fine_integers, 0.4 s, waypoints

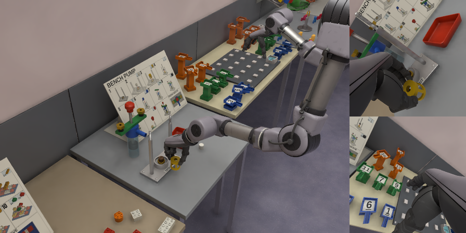R 580 -229 272, 0 0 -100, 100 0 0, 96, tips 15 -12 123, 26 105 124, 5 106 125, -16 106 122, -40 102 103. L 433 434 80, 0 19 -98, -100 -2 0, 32, tips 15 -22 124, 22 -68 126, 5 -68 125, -12 -42 57, -28 -39 52. Base. Camera -270 1100 966, 60 -56 -58, -68 -73 1
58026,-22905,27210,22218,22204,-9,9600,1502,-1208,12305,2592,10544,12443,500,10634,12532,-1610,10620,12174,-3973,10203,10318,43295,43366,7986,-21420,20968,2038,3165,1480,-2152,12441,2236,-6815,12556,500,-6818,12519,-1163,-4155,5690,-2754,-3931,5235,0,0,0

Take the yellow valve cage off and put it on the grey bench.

58065,-22903,27232,22212,22194,-4,9600,1499,-1202,12307,2591,10539,12445,500,10631,12533,-1610,10615,12175,-3972,10200,10320,41558,42967,4414,-21418,20975,2027,1665,1714,-4369,11858,2139,-5558,12193,500,-5779,12133,-1165,-4275,5575,-2749,-4010,5121,18,8,0
